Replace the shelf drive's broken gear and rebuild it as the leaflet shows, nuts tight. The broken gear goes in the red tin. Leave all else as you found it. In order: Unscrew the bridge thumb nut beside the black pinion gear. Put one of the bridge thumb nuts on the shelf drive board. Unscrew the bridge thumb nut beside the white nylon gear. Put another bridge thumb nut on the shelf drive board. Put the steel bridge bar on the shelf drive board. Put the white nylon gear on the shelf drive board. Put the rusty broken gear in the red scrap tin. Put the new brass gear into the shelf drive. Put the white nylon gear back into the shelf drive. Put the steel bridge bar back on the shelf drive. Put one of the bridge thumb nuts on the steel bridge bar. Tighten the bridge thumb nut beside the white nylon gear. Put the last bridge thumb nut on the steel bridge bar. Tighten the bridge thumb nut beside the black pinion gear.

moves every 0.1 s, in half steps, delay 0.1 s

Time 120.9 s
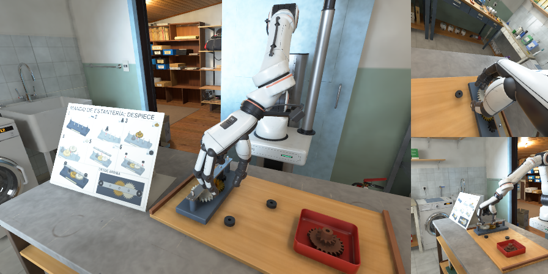C523 R510586368500600502406500466045t521533676i534600678m509599677r486558593l469556583e570479472

R513534464496458498500
R507544477494472499500
R503546490494484499500
R502538499
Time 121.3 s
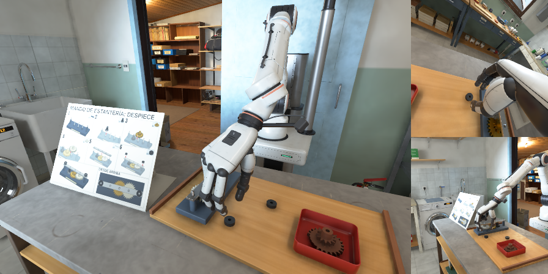C523 R513594359499600501422500437045t521533676i534600678m509599677r486557594l470555584e568480469

R501526502
R500512503
R500504503500500500500
hold
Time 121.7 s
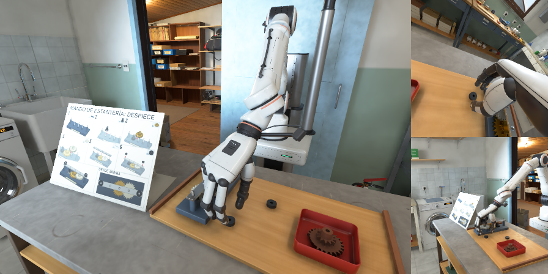C523 R513599359500600500423500436045t521533676i534600678m509599677r486557594l470555584e567482467

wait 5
R498498504
hold
hold
hold
R501510504t501502500
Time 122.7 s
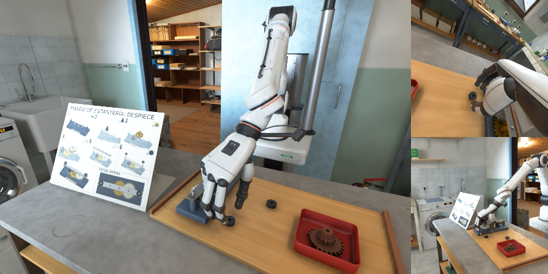C523 R513599359500600500423500436045t521533676i534600678m509599677r486557594l470555584e567482467

R501522504t501511498i499495499m500495499r500500498l501501498
R500528503t501502500i500499500m500499500r500499500l501500500
R501524502t501511498i499494499m500495499r500500498l500500498
R500518503t499496501i500501501m500501501r500500501l500500501
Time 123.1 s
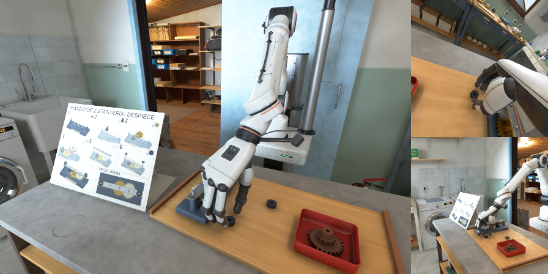C523 R513603359500600501423500436037t522539675i533597677m509597677r486557593l470556583e566483465

R500512503
hold
hold
R501498502t500502500i500497500m500497500
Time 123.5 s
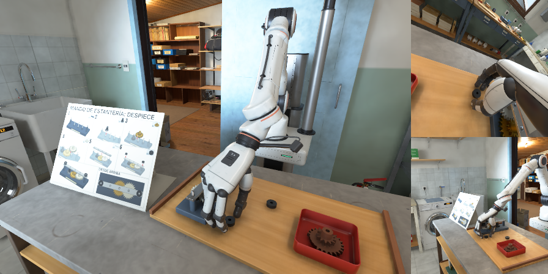C523 R513606359500600500423500436038t521537676i533597678m509597678r486557594l470556584e566483464

Rt500508500i500492500m500492500
Rt500511500i500488500m500488500
R500498503t500501500i500499500m500499500
Rt501505499i500497499m500498499r500500498l501500499
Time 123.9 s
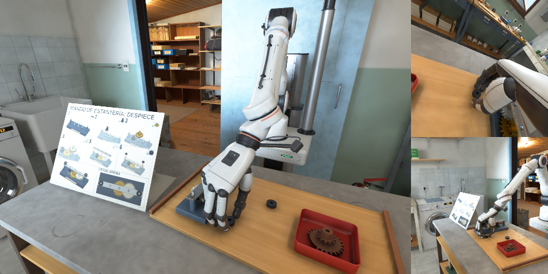C523 R513606359500600500423500436025t521543676i533589678m509589678r486557594l470556584e566483464

R500498503t501509497i499496498m500497498r500500496l501500496
Rt501512497i499493498m500493498r500500496
Rt501508499m500495499r500500496l501501496
R500494503t501507499m500496499r500500496l501501496
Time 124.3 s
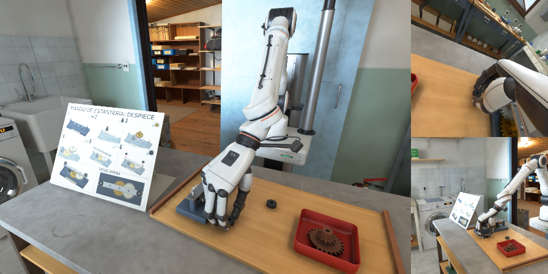C523 R513606359500600500423500436021t522546675i533588678m509588677r486557590l470556581e566483464

R500482503r500501496
R497470502500498500500t501509497m500496498r500501496l500501497
R485458507500490500500r500501496l500501497
R473454511500480500500
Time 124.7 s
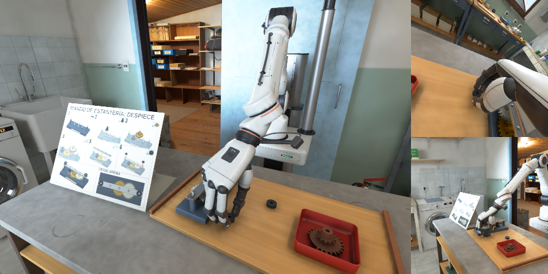C523 R513603359500600500424500435020t522546676i533588677m509587677r486558585l470557577e566482466

R466452512499476498500t500510498i500494499m500495499r500501496l500501497
R463454514499474498500
R463458514500474500500r499502498l500501498
R464462513500474500500t501510497r499502499l500501499
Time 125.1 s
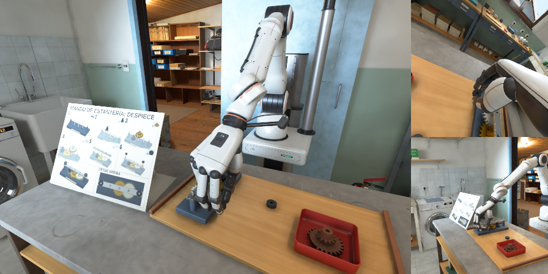C523 R506594361500600500436500423020t521546676i534587678m509587678r486559581l469559573e565480471

R464460513499474498500
R463458514499474498500
R461456515498472501500
R463458514500472500500
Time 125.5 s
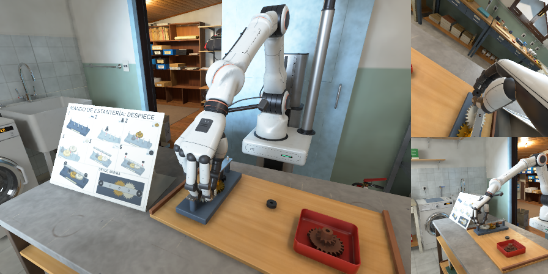C523 R498585364500600501452500412019t521546676i534588678m509586678r486560580l469560572e562480474

R464462513499474498500
R470474511499478498500
R479492509500484500500i498493498r500501499
R489516506500492500500
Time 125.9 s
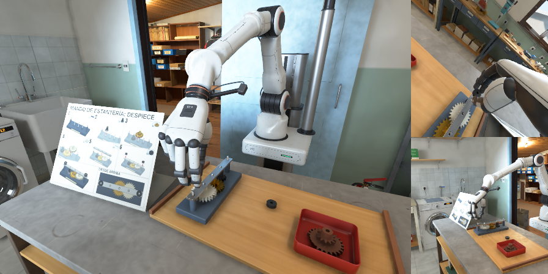C523 R491578366500600500468500405019t521547676i534588678m509586678r486560580l469560572e558480475

R497530505
R500528503
R501518502
hold
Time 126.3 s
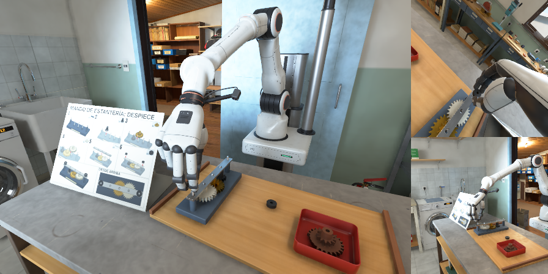C523 R489583367500600500474500404019t521547676i534588678m509585677r486561579l469560572e556482474

hold
hold
hold
hold
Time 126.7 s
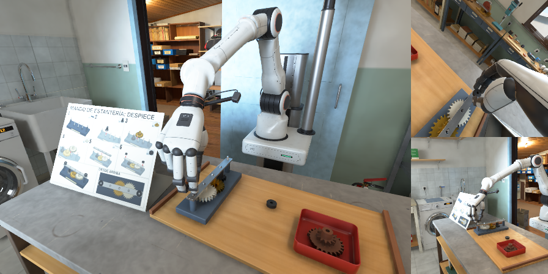C523 R489584367500600500473500404018t521547676i534588678m509585677r486561579l469560572e555482473

R500500503
R499504506t503510498m500498499
R499506506
R500506503i499492498m500497499
R501506502
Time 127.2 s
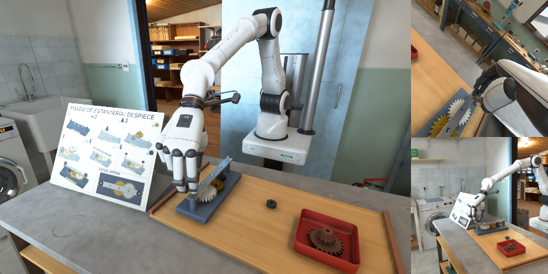C523 R489585367500600500473500404018t522547676i534588678m509585677r486561579l469560572e555482473

R501506502
hold
hold
hold
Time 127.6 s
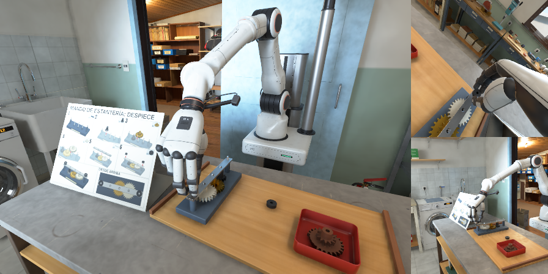C523 R489586367500600500473500404019t522546676i534588678m509585677r486561579l469560572e555482473

R502502503t501509498i498493498m500498499
R501506502t501511497i498492498m500497499
R501506502t501513496i498491497m500495498
R501504502t501514496i498490497
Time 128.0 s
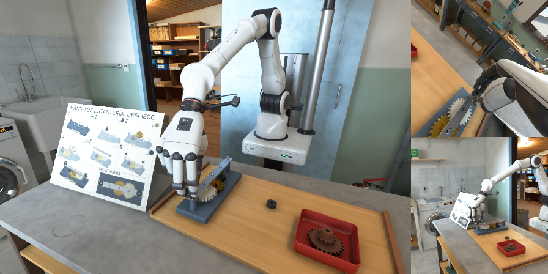C523 R489587367500600500473500404019t522546676i534588678m509586678r486561579l469560572e555482473

R501502502500504500500t501513496i498491497
R501500502500510500500t501511497i498492497m500496498
R501500502500520500500t502513496m500495498
R501500502500528500500t502514496i498491497m500494498
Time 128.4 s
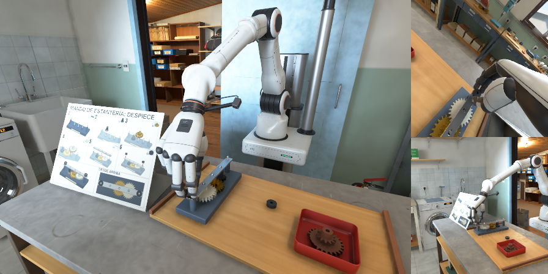C523 R489588367500600500470500405019t521546676i534587678m509586677r486561579l469560572e555482473

R502498503500534500500t503516495i498490497
R504498502501536502500
R503500500501536502500m500493497
R503500500501536502500
